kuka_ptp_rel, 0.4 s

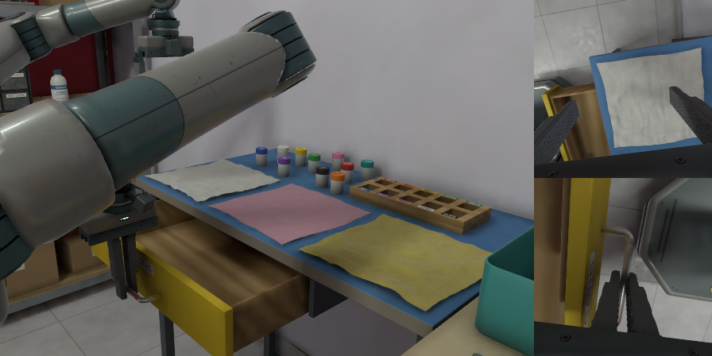R joints 108 -4 -115 126 90 -59 35, 348 72 684, 2 -1 -100, -100 -2 -2, 10. L joints 115 49 -94 87 106 -106 -50, 620 361 968, 0 0 -100, 100 0 0, 128. Torso joints 485. Base. Camera 32 -687 1155, 63 72 -30, 76 -65 1

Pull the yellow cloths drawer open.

R: PTP_REL {A1 0.28, A2 -0.98, A3 -0.14, A4 1.13, A5 -0.72, A6 0.51, A7 2.22}
R: GRIP(0.0)
L: PTP_REL {A1 -0.10, A2 0.10, A3 -0.03, A4 0.16, A5 -0.06, A6 0.14, A7 0.04}
SET_torso({t1 1.5})
